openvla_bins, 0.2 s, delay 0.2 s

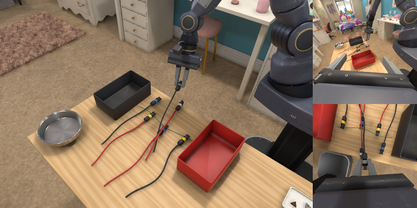R 89 -79 845, -12 87 48, -91 -29 29, 16. L 339 110 411, -52 -36 77, 85 -16 50, 110. Camera 657, -1 -69 -72

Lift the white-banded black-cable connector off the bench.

125 100 111 128 128 128 23 128 128 128 128 128 128 255
